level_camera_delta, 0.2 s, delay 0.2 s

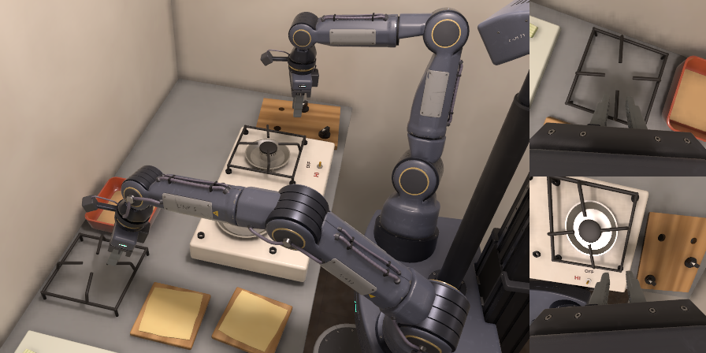R 113 819 1135, -1 100 0, -3 0 100, 26. L -297 926 727, -40 92 -1, -2 0 100, 26. Base. Camera 1008, 2 68 73, 100 -3 0

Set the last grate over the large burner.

R500500500 L500516498500500500500 B500500500
